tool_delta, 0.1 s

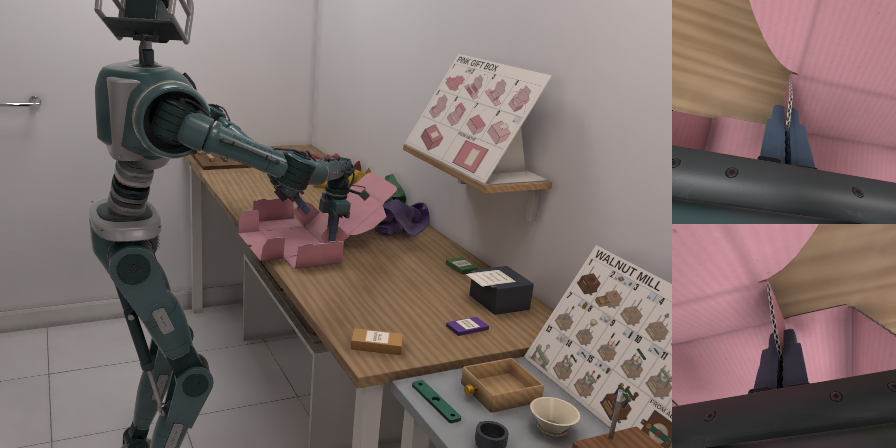R 27 733 1923, -6 100 -3, 40 0 -92, 2. L -59 724 2131, 57 79 22, 39 -2 -92, 2. Base. Camera 1586, 2 34 94, 100 -6 0

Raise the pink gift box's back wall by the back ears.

R502497499501500500498 L501501502499501500498 B500500500
